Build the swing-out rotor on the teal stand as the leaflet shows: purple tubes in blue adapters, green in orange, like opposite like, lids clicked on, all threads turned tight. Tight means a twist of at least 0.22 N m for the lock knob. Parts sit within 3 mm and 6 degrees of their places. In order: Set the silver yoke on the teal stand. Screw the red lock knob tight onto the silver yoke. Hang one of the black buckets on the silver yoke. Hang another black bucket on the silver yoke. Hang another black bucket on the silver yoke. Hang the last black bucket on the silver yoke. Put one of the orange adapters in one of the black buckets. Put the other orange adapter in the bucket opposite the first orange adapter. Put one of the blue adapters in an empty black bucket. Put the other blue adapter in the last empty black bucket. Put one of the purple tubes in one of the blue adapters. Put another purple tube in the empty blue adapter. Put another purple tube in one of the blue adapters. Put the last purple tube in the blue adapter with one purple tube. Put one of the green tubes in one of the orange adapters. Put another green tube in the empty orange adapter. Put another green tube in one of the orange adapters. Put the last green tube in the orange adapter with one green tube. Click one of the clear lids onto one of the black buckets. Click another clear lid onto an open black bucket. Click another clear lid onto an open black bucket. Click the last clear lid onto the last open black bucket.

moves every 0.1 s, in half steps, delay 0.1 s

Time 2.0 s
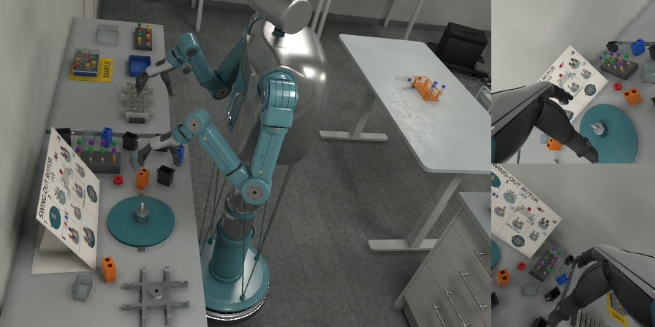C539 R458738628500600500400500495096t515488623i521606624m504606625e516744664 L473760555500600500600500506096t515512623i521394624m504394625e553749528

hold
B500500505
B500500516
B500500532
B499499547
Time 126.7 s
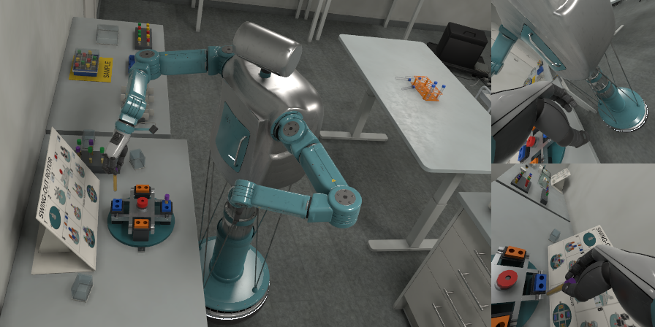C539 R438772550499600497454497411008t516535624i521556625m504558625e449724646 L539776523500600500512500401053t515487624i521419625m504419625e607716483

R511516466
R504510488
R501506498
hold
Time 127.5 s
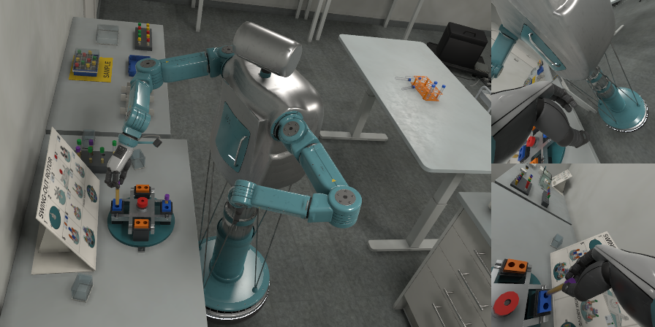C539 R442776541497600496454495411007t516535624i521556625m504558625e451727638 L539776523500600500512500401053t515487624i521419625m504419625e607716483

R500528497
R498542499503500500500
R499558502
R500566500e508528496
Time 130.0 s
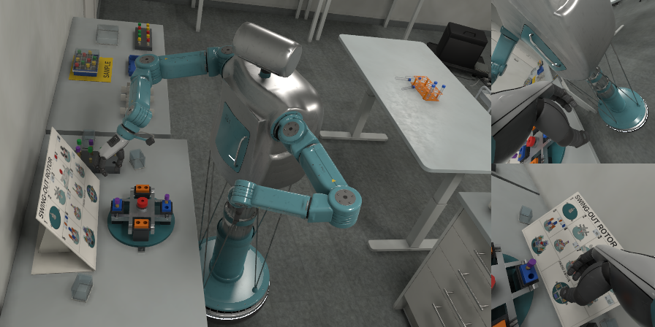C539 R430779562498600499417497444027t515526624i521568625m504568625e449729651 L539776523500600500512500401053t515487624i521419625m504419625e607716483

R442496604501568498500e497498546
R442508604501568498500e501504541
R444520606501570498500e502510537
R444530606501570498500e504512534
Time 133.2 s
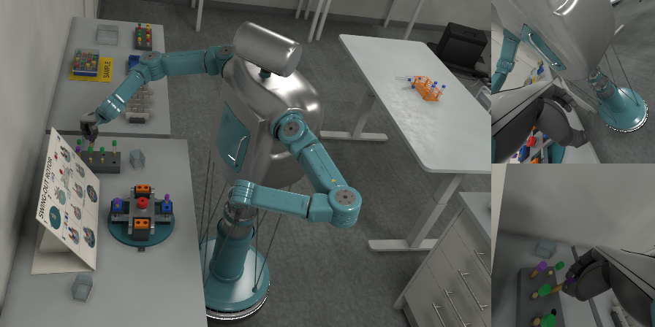C539 R401792617500600500420500560008t516535624i522558624m504558626e450735668 L539776523500600500512500401053t515487624i521419625m504419625e607716483

R509388482500494500500t500510496i499494498e488450496
R525408458501488498500t500512496i499493498m501494498e490460477
R540436432502482501500t500513495m501493497
R551468408502476501500t499511496i499494498m501494497
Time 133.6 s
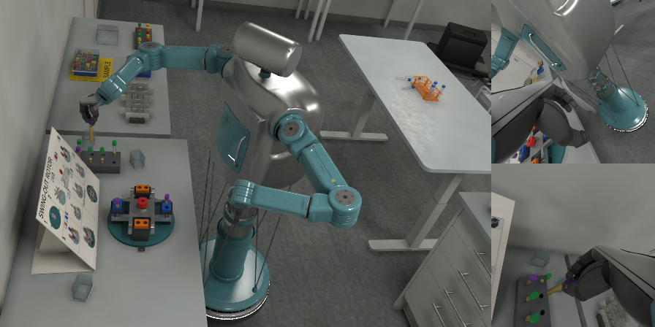C539 R403770613500600500418500557008t516535624i521558624m504558626e448725668 L539776523500600500512500401053t515487624i521419625m504419625e607716483

R556494399502472501500t499508497i499496498
R559510394502470501500m500495498
R561516395502470501500e507504429
R561516395500470500500i500496499e511502427
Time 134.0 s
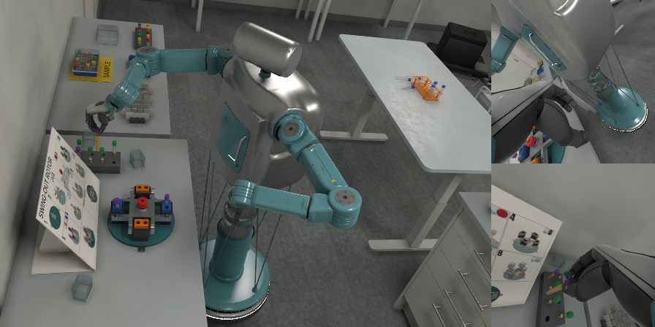C539 R414767593498600501408498540008t516534624i521558624m504557625e448725655 L539776523500600500512500401053t515487624i521419625m504419625e607716483

R561516395499470502500e515504425
R561516395499470502500
R558516396499470502500
R557516397500470503500
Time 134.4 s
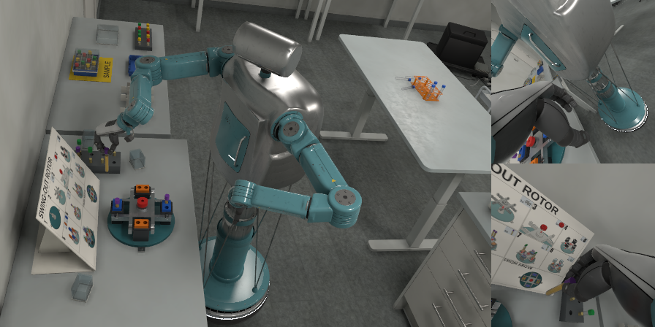C539 R427770571497600501402497519008t516535624i521558625m504558626e451726639 L539776523500600500512500401053t515487624i521419625m504419625e607716483

R557516400500472503500t499510497i500495498m501494497
R549514417499476502500t499512497i500494498e531500438
R534516443499484502500t500513496i499493498m501493497e522500462
R516514469499490502500
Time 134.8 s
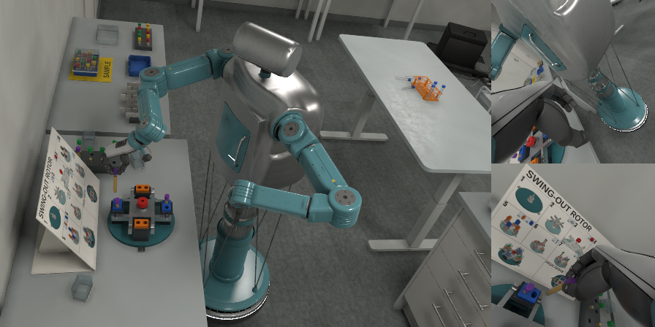C539 R439774549495600501400495498008t516535624i521558624m504558626e459727621 L539776522500600500512500401053t515487624i521419625m504419625e607716483

R507512488t499511496i499495498m500494497
Rt499508497i500496498
R500502500498500499500
Ri500496499m501495498
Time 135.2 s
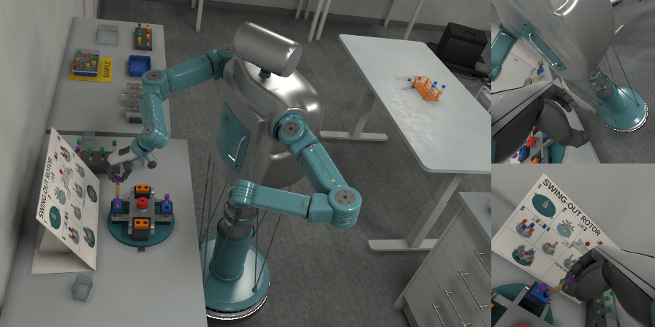C539 R441776546495600500400495495008t516535624i521558624m504557625e459728620 L539776523500600500512500401053t515487624i521419625m504419625e607716483

hold
hold
R497504500501500498500
R496512499504500495500
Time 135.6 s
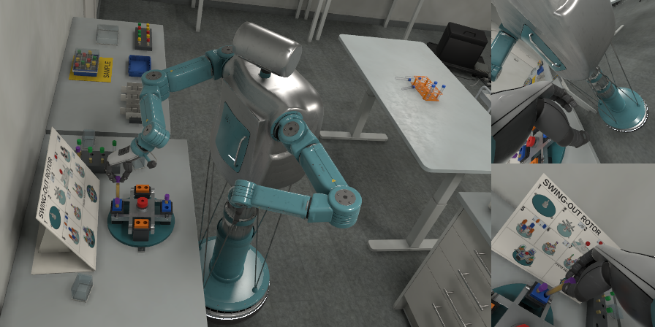C539 R441776546496600500400496495008t516535624i521558625m504558626e459728621 L539776523500600500512500401053t515487624i521419625m504419625e607716483

R498528499
R500542500
R500558500
R500566500
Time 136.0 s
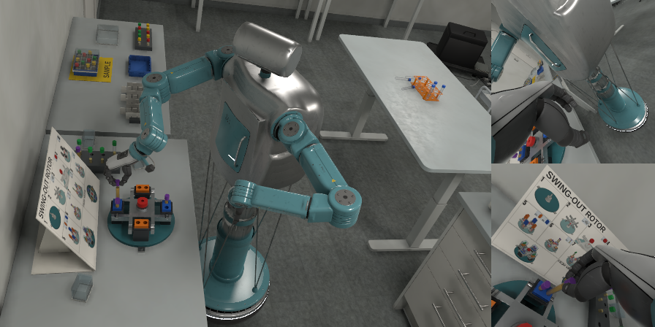C539 R440783546498600502400498495008t516535624i521558625m504558626e461732620 L539776523500600500512500401053t515487624i521419625m504419625e607716483

R500566500
R500554500e508520499
R500532500
hold
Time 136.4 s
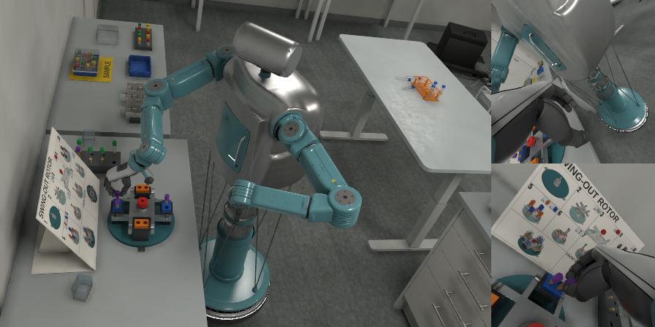C539 R440794546498600502400498495008t516535624i521558625m504558626e463736619 L539776523500600500512500401053t515487624i521419625m504419625e607716483

hold
hold
R500500500t500504499i500498499m500497499
Rt499500500i500499500m500499500
Rt500499500i500501500m500501500
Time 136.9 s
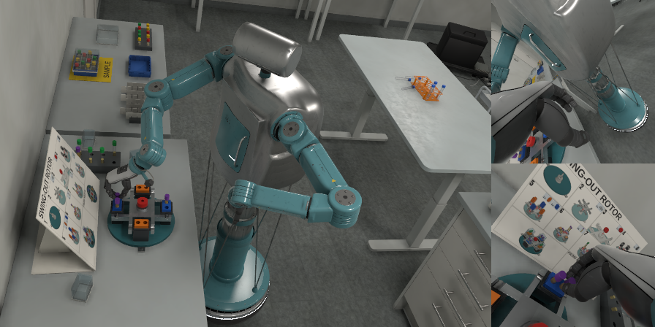C539 R440796546498600501400498495009t516534624i521558625m504558626e463737619 L539776523500600500512500401053t515487624i521419625m504419625e607716483

Rt500499500i500502500m500502500
R500502500t500498500i500503500m500503500
R500496500t500497500i500503500m500503500
R499474502t500495500i500505500m500507499
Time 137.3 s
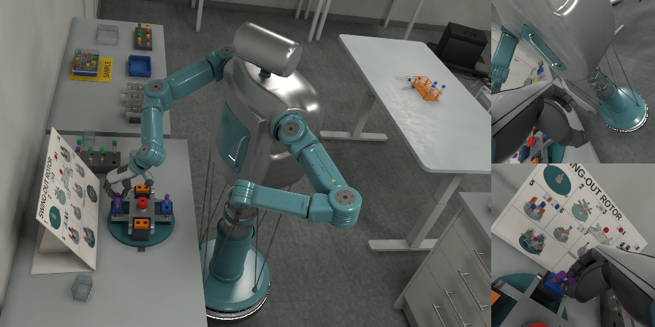C539 R440796546498600501400498495013t515532624i521560625m504560626e463737619 L539776523500600500512500401053t515487624i521419625m504419625e607716483

R496446505t500498500i500503500m500504499
R487426523500496500500t500496500i500505500m500506499
R476422547500490497500m500503500
R457444578500482497500e447470595
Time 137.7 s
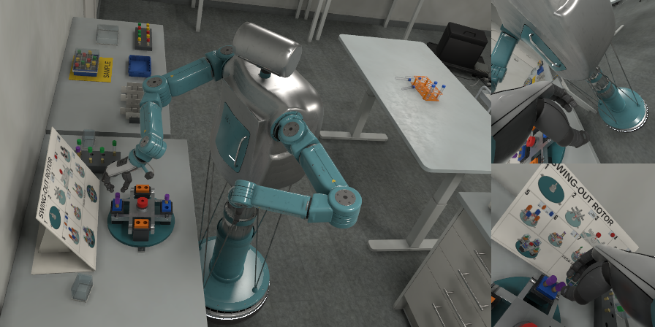C539 R439786548497600501400497494021t515529624i521564625m504565625e460733622 L539776522500600500512500401053t515487624i521419625m504419625e607716483

R444474601500478497500i500502500e449480622
R436500609501476498500e460490633
R431514609501476498500e475496630
R428522603501476498500e489500625
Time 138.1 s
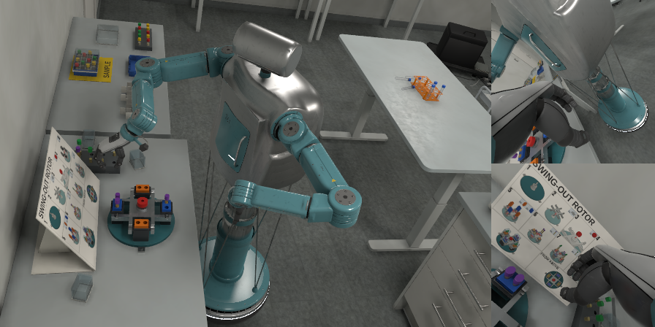C539 R427779570498600501403499477026t515526624i521568625m504567625e449728652 L539776523500600500512500401053t515487624i521419625m504419625e607716483

R421524598498476499500e499498616
R413526592498476499500e505496598
R407528587500476497500e509494580
R406528582500476497500
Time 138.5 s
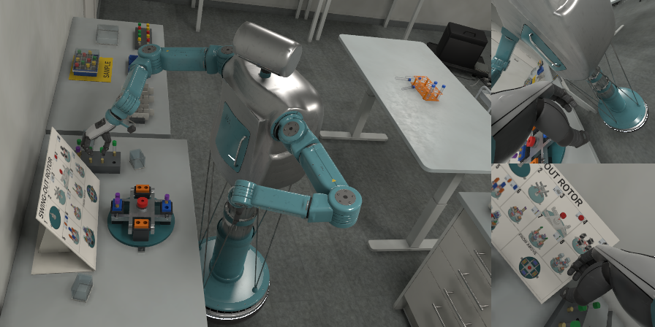C539 R412784588499600500407499462026t515526624i521568625m504567625e449728669 L539776523500600500512500401053t515487624i521419625m504419625e607716483

R411526575500478500500
R430526557500482500500
R453524537500488500500
R478516518
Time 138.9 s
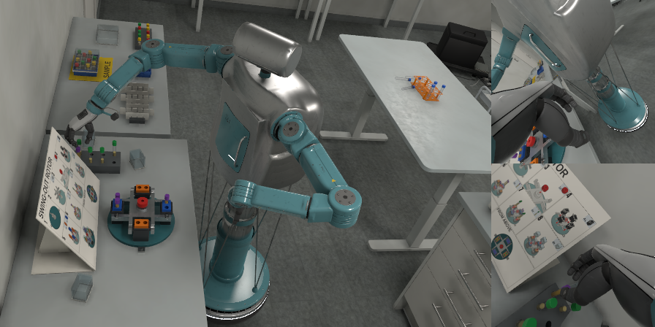C539 R395790603501600500415500448026t515526624i521568625m504567625e451728679 L539776523500600500512500401053t515487624i521419625m504419625e607716483

R494510505
hold
R500502500
hold
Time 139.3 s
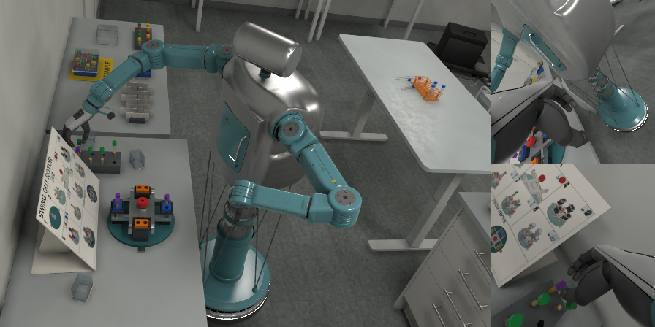C539 R392792605500600500416500446026t515526624i521568625m504567625e451729679 L539776523500600500512500401053t515487624i521419625m504419625e607716483

hold
R502508497
R502518494
R501522496499498502500
R501522498t500502500m500498500
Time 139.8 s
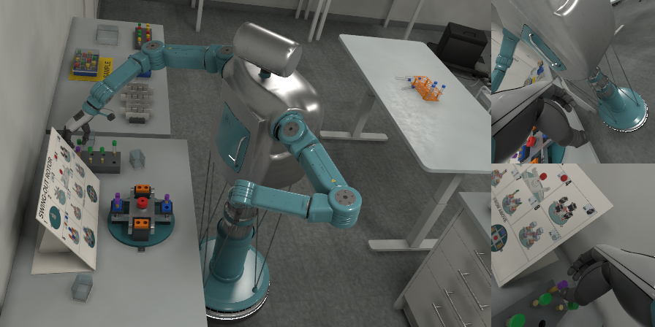C539 R392794605500600500416500446026t515526624i521568625m504567625e451730678 L539776523500600500512500401053t515487624i521419625m504419625e607716483

R502524501t500504500i500497500m500495500
R500522500
R500514500t500504500m500495500
R500506500t500503500i500497500m500495500
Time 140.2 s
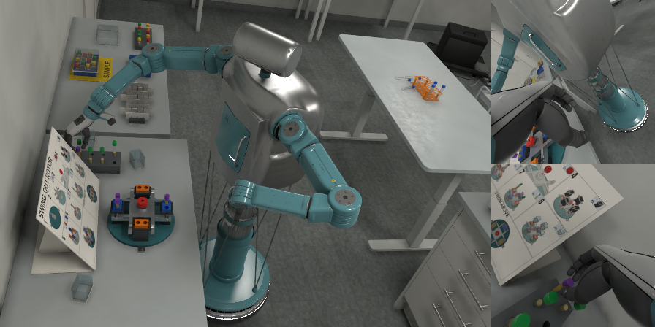C539 R392799605500600500416499445021t515529624i521566625m504564625e451732677 L539776523500600500512500401053t515487624i521419625m504419625e607716483

Rt500503500m500495500
Rt500503500i500497500m500495500
Rt500503500i500497500
Rt500498501i500497501m501500500
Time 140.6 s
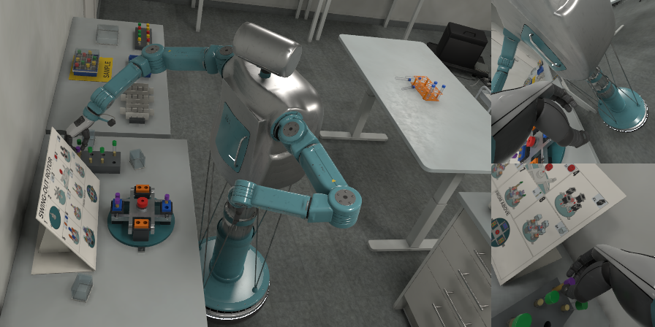C539 R392799605500600500416499445013t516532624i521562625m504558626e451732677 L539776523500600500512500401053t515487624i521419625m504419625e607716483

Rt500498500i500497501
Ri500496501
Rt500505499i500498499m500498499
R500492500t500511498i499496498m499496499
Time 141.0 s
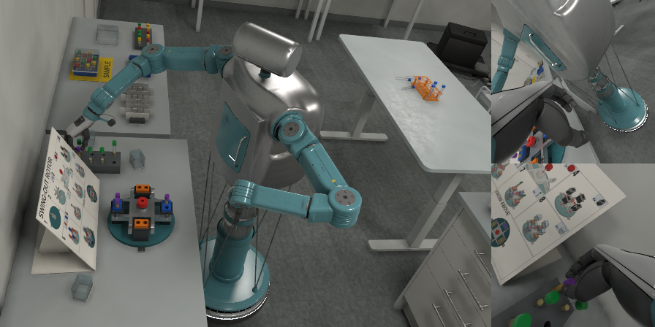C539 R392799605500600500416499445013t516531624i521559626m505558626e451732677 L539776523500600500512500401053t515487624i521419625m504419625e607716483

R499480502t501517496i499493497m500494498
R498468503501502498500t500507498i500496499m500497499e496478505
R499466504t500497500i501500501m501500500
R499472502t500495500i500501501m501501500
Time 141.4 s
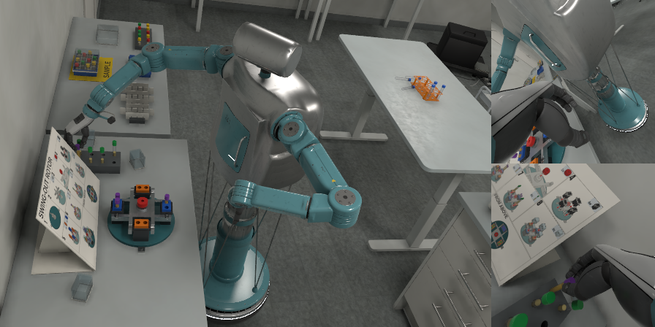C539 R392796605500600500416500446009t516535624i521559625m504558626e451730678 L539776523500600500512500401053t515487624i521419625m504419625e607716483

Rt500495500i500502500m500502500
Rt500496500i500503500m500503500
R500500500t500496500i500506500m500506500
Rt500495500i500508500m500508500
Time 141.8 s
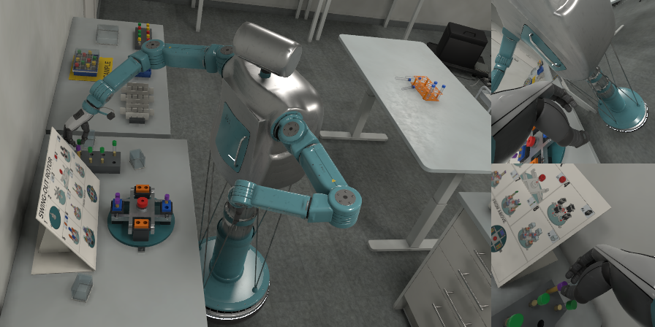C539 R392792605500600500416500446017t516529624i521561626m505560626e451728679 L539776523500600500512500401053t515487624i521419625m504419625e607716483

Rt500498500
hold
hold
hold
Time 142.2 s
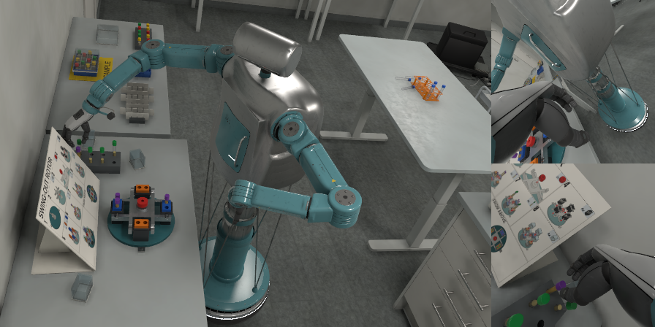C539 R392792605500600500416500446027t515526624i521568626m505567626e451728679 L539776523500600500512500401053t515487624i521419625m504419625e607716483

hold
R500488500500488500500
R501480498499476502500
R500490500499474502500
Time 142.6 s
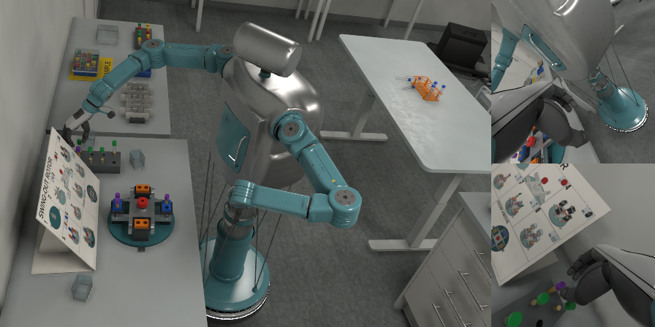C539 R392791605500600500419500441027t515526624i521568626m505568626e451728679 L539776523500600500512500401053t515487624i521419625m504419625e607716483

R500508500500480500500
R500514500500488500500
R501510498
R500504500
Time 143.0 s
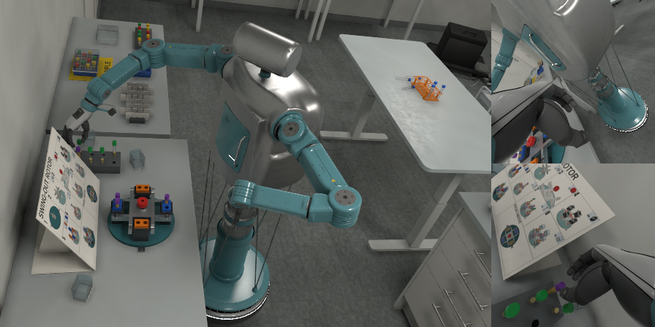C539 R392792605499600500427499432027t515526624i521568626m505568626e451728680 L539776523500600500512500401053t515487624i521419625m504419625e607716483

hold
hold
R500514500
R500528500t500503500i500496500m499496500
R501536498501502498500t500506500i500494500m499494500
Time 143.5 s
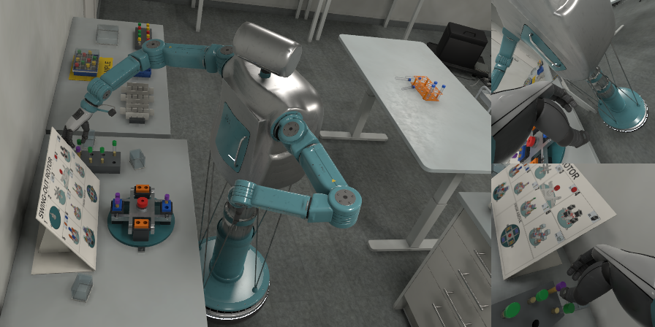C539 R392793605499600500427499432027t515526624i521568626m505568626e451729679 L539776523500600500512500401053t515487624i521419625m504419625e607716483

R501534498i500494500
R501522498t500505500i500494500m500494500
Rt500504500i500494500m500494500
Rt499504500i500494500
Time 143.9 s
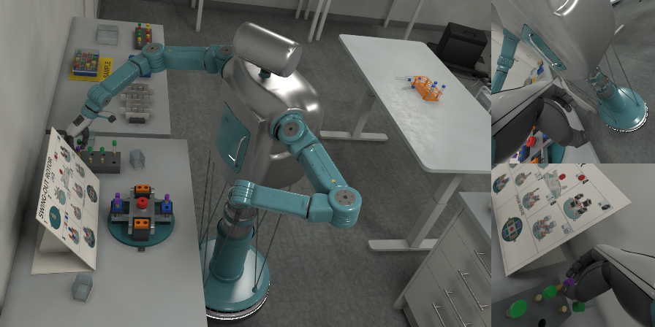C539 R392799605500600500426500432014t516532624i521561626m504561626e451732677 L539776523500600500512500401053t515487624i521419625m504419625e607716483

Rt499502500
Rt500506498i499496498m500498498
Rt501512496i499493497m501496498
Rt502514495i499492496m501496497
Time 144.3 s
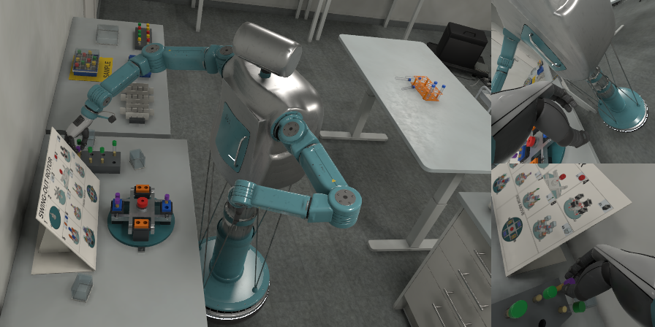C539 R392799605500600500426500432010t515533625i521558626m504558626e451732677 L539776523500600500512500401053t515487624i521419625m504419625e607716483

Rt502514495i499491497m501495498
hold
R500486500t501509497i500494498m500496498
R500460500
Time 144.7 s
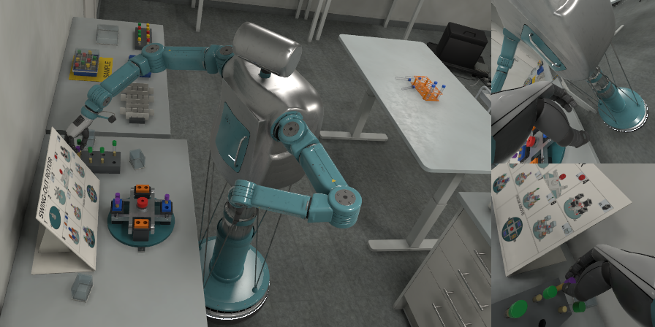C539 R392799605500600500426500432008t516535624i521557625m504558625e451732677 L539776523500600500512500401053t515487624i521419625m504419625e607716483

R500426500
R501396498e495450516
R512384484e492446507
R528390461498502499500t501510497e492452494
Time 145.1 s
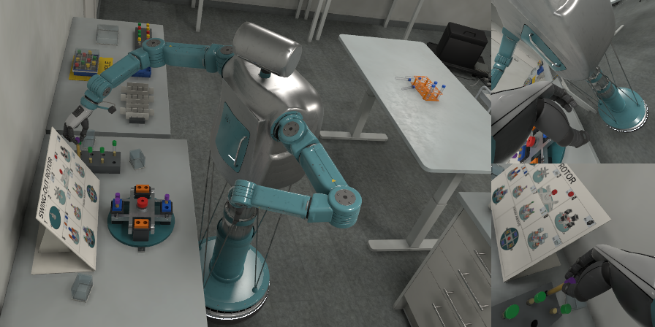C539 R392785605500600500426500432008t516534624i522557625m504558625e451726680 L539776523500600500512500401053t515487624i521419625m504419625e607716483

R546414434t501512496i499493497
R560440412500504500500t501510497i499494498
R570466400500506500500t501509497
R574484395499506502500t501511497i499493498
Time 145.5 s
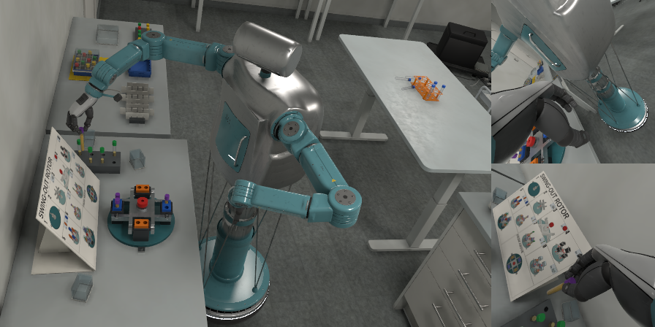C539 R403766590500600499425500434008t516534624i522557625m504558625e448718672 L539776523500600500512500401053t515487624i521419625m504419625e607716483

R580494397499506502500t501512496i499492497m500495498e492492423
R586498402t501514495i499491496
R594496411499504502500
R602498420499506502500
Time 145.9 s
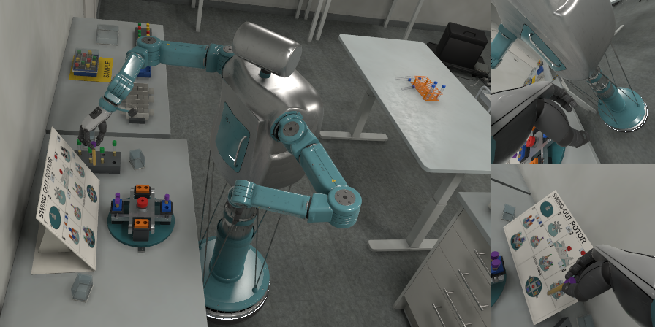C539 R420764569499600499422499437007t516535624i521557625m504558625e447717656 L539776523500600500512500401053t515487624i521419625m504419625e607716483

R608498432499506502500
R614498441498506499500e511494430
R620498453498506499500
R624498464500506500500
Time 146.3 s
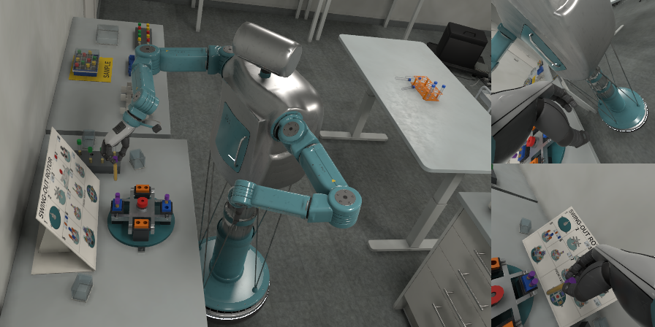C539 R440764556498600498420497440007t516535624i521557625m504558625e448717645 L539776523500600500512500401053t515487624i521419625m504419625e607716483

R628500472500506500500
R628500475499506502500
R621512477
R609532480500504500500e539514427
